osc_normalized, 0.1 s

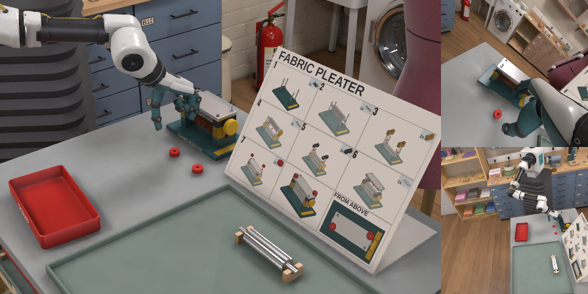R 400 -449 97, 1 0 -100, 82 57 0, 68, tips 15 5 124, 24 89 125, 6 88 125, -10 41 65, -22 40 58. Base. Camera 429 -1702 786, 5 85 -52, 100 -6 0

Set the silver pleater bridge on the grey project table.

[0.051, 0.049, 0.060, 0.000, 0.000, 0.000, -0.46, 0.000, 0.000, 0.000, 0.000, 0.000, 0.000, 0.000, 0.000, 0.000, 0.000, 0.000, 0.000, 0.000, 0.000, 0.000, 0.000, 0.000, 0.000]
